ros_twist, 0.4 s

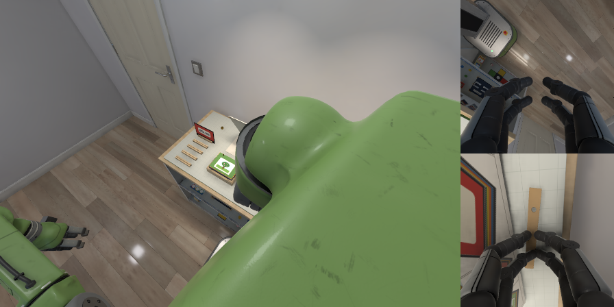R 203 -764 29, 0 1 -100, 1 -100 -1, 3, tips 19 -16 147, 18 3 146, -18 4 147, -18 -8 146. L 543 199 208, 0 0 -100, 73 68 0, 15, tips 19 16 146, 18 -15 146, -18 -16 147, -18 16 147. Base. Head -54 54. Camera 75 -60 813, 34 -47 -81, -81 -58 0

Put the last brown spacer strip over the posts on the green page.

right_twist: {linear: {x: 0.000, y: -0.011, z: 0.009}, angular: {x: -0.04, y: 0.00, z: 0.00}}
right_gripper: {position: 0.000}
right_thumb: {thumb_x: 0.000, thumb_y: 0.000, thumb_z: 0.000}
right_index: {index_x: 0.000, index_y: 0.000, index_z: 0.000}
right_middle: {middle_x: 0.000, middle_y: 0.000, middle_z: 0.000}
right_ring: {ring_x: 0.000, ring_y: 0.000, ring_z: 0.000}
left_twist: {linear: {x: 0.000, y: 0.000, z: 0.000}, angular: {x: 0.00, y: 0.00, z: 0.00}}
left_gripper: {position: 0.015}
left_thumb: {thumb_x: 0.000, thumb_y: 0.000, thumb_z: 0.000}
left_index: {index_x: 0.000, index_y: 0.000, index_z: 0.000}
left_middle: {middle_x: 0.000, middle_y: 0.000, middle_z: 0.000}
left_ring: {ring_x: 0.000, ring_y: 0.000, ring_z: 0.000}
cmd_vel: {linear: {x: 0.000, y: 0.000}, angular: {z: 0.000}}
head: {pan: 0.00, tilt: 0.00}
